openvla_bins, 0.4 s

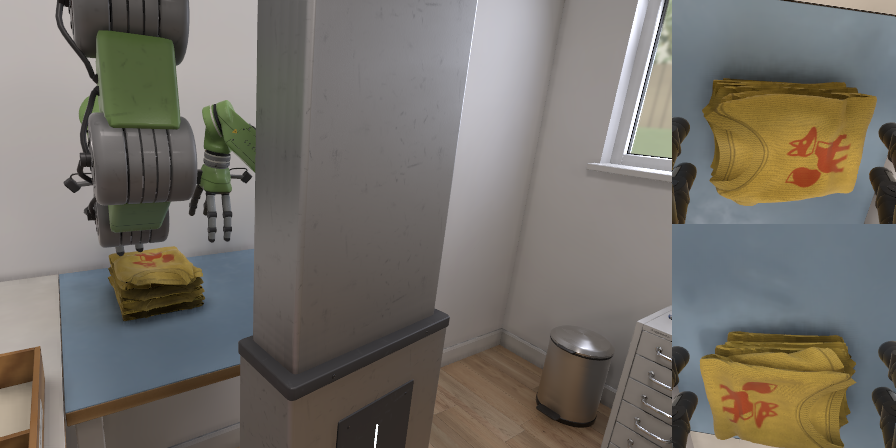R -312 -2 1033, -22 91 35, 55 42 -72, 126, tips 18 -74 146, 18 74 146, -18 74 146, -18 -74 146. L -471 18 927, -11 89 44, -57 -42 70, 126, tips 18 75 147, 18 -75 147, -18 -74 147, -18 74 147. Base. Camera 1282, 7 -96 -27

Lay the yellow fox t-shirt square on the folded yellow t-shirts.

170 126 106 132 128 130 255 128 128 128 128 128 128 128 128 128 128 128 128 149 128 92 132 127 130 255 128 128 128 128 128 128 128 128 128 128 128 128 128 128 128
